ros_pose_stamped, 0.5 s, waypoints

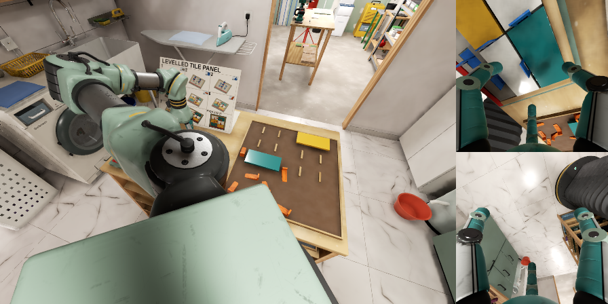R 338 -471 272, 1 -1 -100, 0 100 -1, 142, tips 0 -82 147, 71 41 147, -71 41 147. L 42 666 90, -5 -8 -100, 61 79 -10, 108, tips 0 63 147, 54 -31 147, -53 -31 147. Base. Head 71 50. Camera 38 83 642, 21 60 -77, 95 -33 1
right_pose: {position: {x: 0.3383, y: -0.4710, z: 0.2719}, orientation: {x: 0.000, y: 1.000, z: -0.003, w: 0.003}}
right_gripper: {position: 0.1421}
right_thumb: {thumb_x: 0.0000, thumb_y: -0.0818, thumb_z: 0.1467}
right_index: {index_x: 0.0707, index_y: 0.0408, index_z: 0.1467}
right_middle: {middle_x: -0.0707, middle_y: 0.0408, middle_z: 0.1467}
left_pose: {position: {x: 0.0424, y: 0.6657, z: 0.0902}, orientation: {x: -0.321, y: -0.946, z: 0.048, w: 0.011}}
left_gripper: {position: 0.1081}
left_thumb: {thumb_x: 0.0000, thumb_y: 0.0626, thumb_z: 0.1468}
left_index: {index_x: 0.0537, index_y: -0.0306, index_z: 0.1470}
left_middle: {middle_x: -0.0534, middle_y: -0.0308, middle_z: 0.1467}
base: {forward: 0.0000, left: 0.0000, turn_left: 0.000}
head: {pan: 1.239, tilt: 0.870}

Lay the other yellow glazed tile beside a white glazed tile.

right_pose: {position: {x: 0.3442, y: -0.4773, z: 0.2671}, orientation: {x: 0.000, y: 1.000, z: 0.001, w: -0.001}}
left_pose: {position: {x: 0.0478, y: 0.6604, z: 0.0937}, orientation: {x: -0.321, y: -0.946, z: 0.046, w: 0.015}}
left_gripper: {position: 0.1083}
left_thumb: {thumb_x: 0.0000, thumb_y: 0.0626, thumb_z: 0.1470}
left_index: {index_x: 0.0533, index_y: -0.0308, index_z: 0.1469}
left_middle: {middle_x: -0.0538, middle_y: -0.0309, middle_z: 0.1467}
base: {forward: 0.0953, left: -0.0846, turn_left: 0.064}
head: {pan: 1.238, tilt: 0.870}
